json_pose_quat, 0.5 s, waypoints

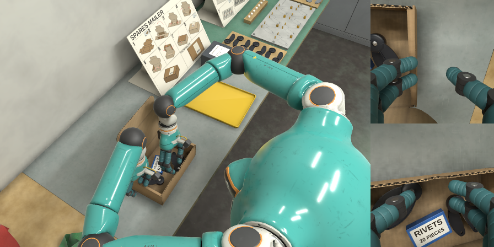R 394 -8 871, -27 22 -94, 1 97 23, 40, tips 0 -29 146, 12 27 146, -12 28 147. L 434 140 904, -1 10 -99, -4 99 10, 34, tips 0 26 145, 12 -25 146, -12 -25 147. Base. Camera 35 472 1881, 33 -51 -79, -84 -54 -1
{"right": {"position": [0.394, -0.008, 0.871], "rotation": [0.136, 0.008, -0.984, -0.115], "gripper": 0.040, "thumb": [0.000, -0.029, 0.146], "index": [0.012, 0.027, 0.146], "middle": [-0.012, 0.028, 0.147]}, "left": {"position": [0.434, 0.140, 0.904], "rotation": [0.005, 0.019, -0.999, -0.050], "gripper": 0.034, "thumb": [0.000, 0.026, 0.145], "index": [0.012, -0.025, 0.146], "middle": [-0.012, -0.025, 0.147]}, "base": [0.000, 0.000, 0.000]}

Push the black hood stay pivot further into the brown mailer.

{"right": {"position": [0.392, -0.009, 0.840], "rotation": [0.133, 0.009, -0.984, -0.117]}, "left": {"position": [0.435, 0.137, 0.887], "rotation": [0.003, 0.020, -0.999, -0.049]}}
